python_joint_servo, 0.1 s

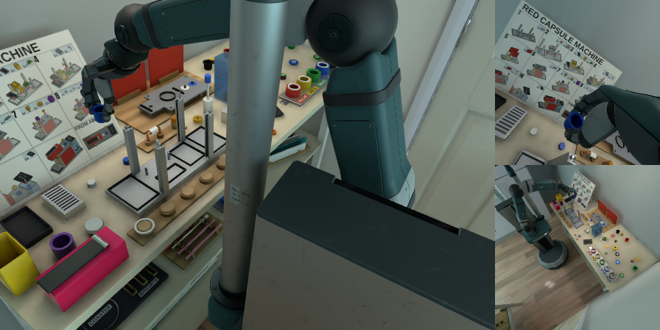R joints -87 15 97 30 13, 64 587 1025, -13 4 -99, 22 98 1, 24, tips 15 28 124, 24 67 125, 6 67 125. Torso joints 525. Base. Camera -355 23 1471, 67 34 -66, 50 -86 7
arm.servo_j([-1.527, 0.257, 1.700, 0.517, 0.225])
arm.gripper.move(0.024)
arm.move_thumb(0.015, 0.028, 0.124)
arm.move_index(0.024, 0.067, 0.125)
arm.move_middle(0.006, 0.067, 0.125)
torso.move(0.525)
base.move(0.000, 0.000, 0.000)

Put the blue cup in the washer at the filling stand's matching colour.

arm.servo_j([-1.454, 0.182, 1.731, 0.562, 0.210])
arm.gripper.move(0.009)
arm.move_thumb(0.016, 0.037, 0.121)
arm.move_index(0.023, 0.062, 0.124)
arm.move_middle(0.006, 0.063, 0.123)
